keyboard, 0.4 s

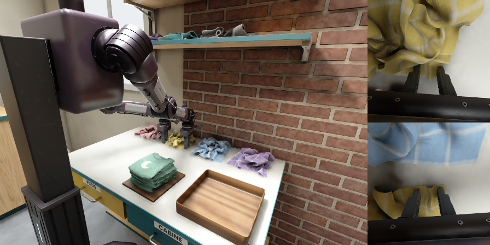R 29 517 1071, 0 100 0, -39 0 -92, 30. L -120 517 1149, 0 100 0, -39 0 -92, 29. Base. Camera 530, 0 32 95, 100 -1 0

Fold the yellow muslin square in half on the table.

R> x9 L> w1 x8
